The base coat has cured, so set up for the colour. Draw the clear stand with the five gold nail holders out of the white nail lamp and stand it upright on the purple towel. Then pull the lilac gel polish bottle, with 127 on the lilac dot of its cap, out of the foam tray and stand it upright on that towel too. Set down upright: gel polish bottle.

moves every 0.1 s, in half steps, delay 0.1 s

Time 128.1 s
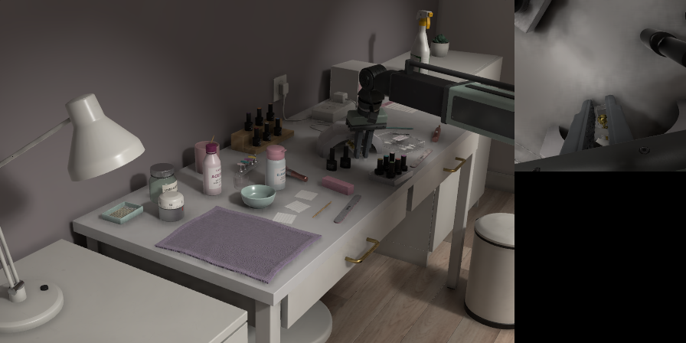C522 R580677715495597523402500479016e596612678

R505498489502486501500
R509498482502478501500
R513500477502472501500
R518500475502468501500
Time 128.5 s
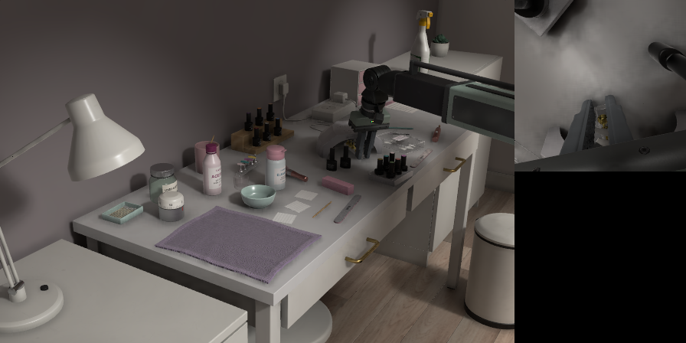C522 R581677712492597523405500468016e599612676

R523500475502464501500
R522500477500464500500
R525500481500464500500
R527500484500464500500
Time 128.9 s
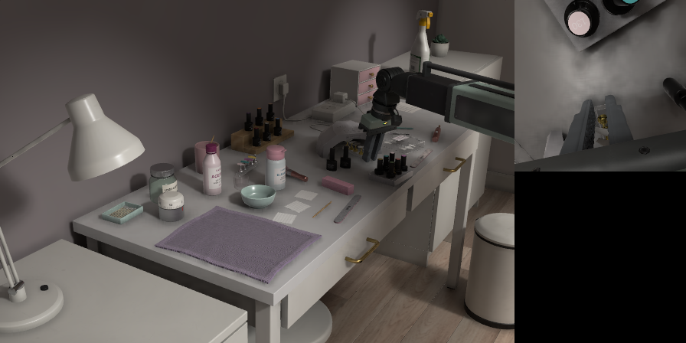C522 R586677707486597521417500444016e607612672

R529500485500464500500
R531500486500464500500
R532500489500466500500
R534500489500466500500
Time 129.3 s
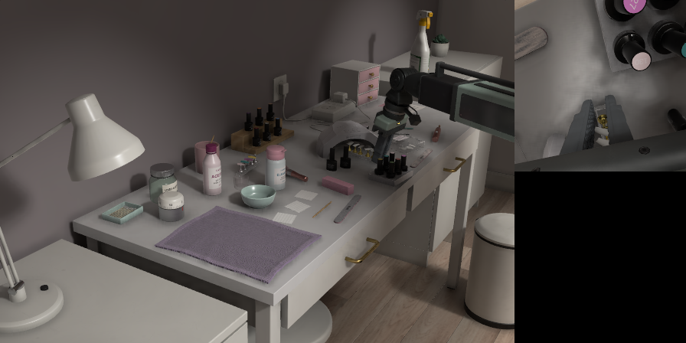C522 R592677704481597516435500424016e615612671

R535500492501464498500
R532500493500466500500
R531500495500468500500
R527500495500474500500
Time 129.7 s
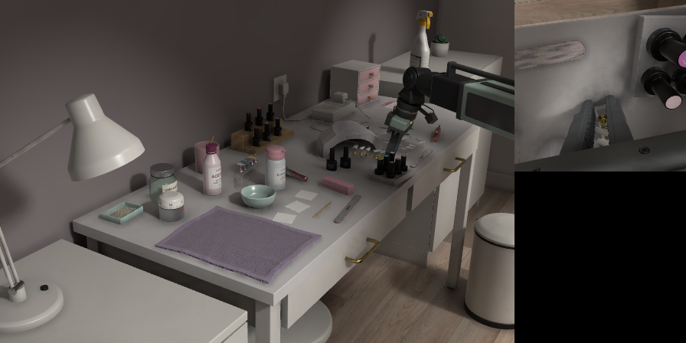C522 R599677702477597511456500410016e623612671

R519500498500484500500
R510500498500492500500
R503500499
hold
